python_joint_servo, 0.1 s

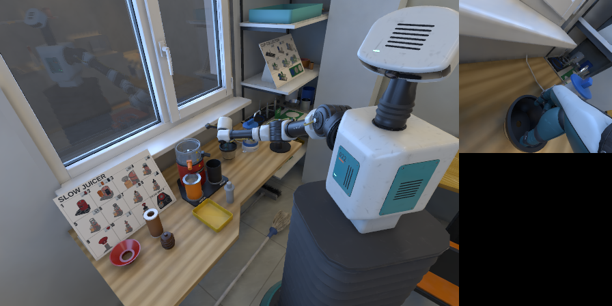R joints 10 55 53 18 -75 91, 266 -779 109, 0 0 -100, -38 -92 0, 48, tips 17 1 126, 16 85 128, 6 43 74, -10 40 66, -21 39 60. Torso joints 399. Base. Camera 423 413 884, -11 -81 -57, -98 17 -5
arm.servo_j([0.170, 0.969, 0.917, 0.316, -1.311, 1.590])
arm.gripper.move(0.048)
arm.move_thumb(0.017, 0.001, 0.126)
arm.move_index(0.016, 0.085, 0.128)
arm.move_middle(0.006, 0.043, 0.074)
arm.move_ring(-0.010, 0.040, 0.066)
arm.move_little(-0.021, 0.039, 0.060)
torso.move(0.399)
base.move(0.000, 0.000, 0.000)

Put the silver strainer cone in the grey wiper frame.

arm.servo_j([0.170, 0.969, 0.918, 0.317, -1.312, 1.591])
arm.gripper.move(0.096)
arm.move_thumb(0.015, -0.042, 0.106)
arm.move_index(0.016, 0.134, 0.106)
arm.move_little(-0.021, 0.040, 0.059)
